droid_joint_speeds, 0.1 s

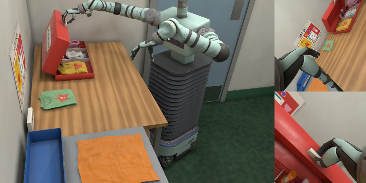R joints 47 85 -17 96 63 -72 72, 616 -503 1072, 42 -19 -89, 81 -36 46, 12, tips 13 30 102, 18 52 104, 3 56 104. L joints 88 73 -47 92 121 -84 20, 585 224 1102, 11 0 -99, -70 71 -8, 81, tips 12 11 103, 18 -89 104, 4 -89 106. Torso joints 191. Base. Camera 1388 1075 1671, -57 -62 -55, -76 64 7

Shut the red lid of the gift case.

[-0.53, 0.19, 0.22, 0.45, -0.48, 0.20, 0.50, 1.00, 0.001, 0.009, 0.003, 0.000, -0.015, -0.004, 0.000, -0.017, 0.001, 0.00, 0.00, 0.00, 0.00, 0.00, 0.00, 0.00, 0.00, 0.000, 0.000, 0.000, 0.000, 0.000, 0.000, 0.000, 0.000, 0.000, 0.000, 0.000, 0.000, 0.00]
